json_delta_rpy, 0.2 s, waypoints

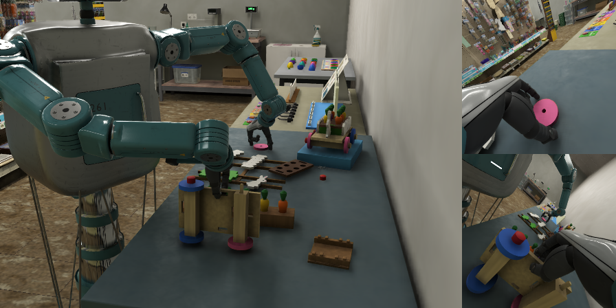R 477 39 975, -13 16 -98, -48 85 20, 5, tips 17 40 122, 24 61 125, 6 59 124. L 106 673 865, -2 31 -95, 100 6 0, 49, tips 15 -3 124, 15 -90 126, 6 -44 74. Base. Camera 1151 -682 1403, -63 71 -32, 75 66 0

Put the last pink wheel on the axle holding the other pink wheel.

{"right": {"position": {"x": 0.1, "y": -0.1, "z": 0.0}, "grip": 0.00, "thumb": {"thumb_x": 1.0, "thumb_y": 6.4, "thumb_z": -1.8}, "index": {"index_x": -0.8, "index_y": -4.7, "index_z": -0.9}, "middle": {"middle_x": -0.3, "middle_y": -3.6, "middle_z": -1.5}}, "left": {"position": {"x": 0.1, "y": 0.0, "z": -2.1}, "grip": 0.43, "thumb": {"thumb_x": 0.2, "thumb_y": -6.3, "thumb_z": 0.0}, "index": {"index_x": 0.0, "index_y": 4.2, "index_z": 0.0}, "middle": {"middle_x": 0.0, "middle_y": -0.2, "middle_z": -0.7}}}
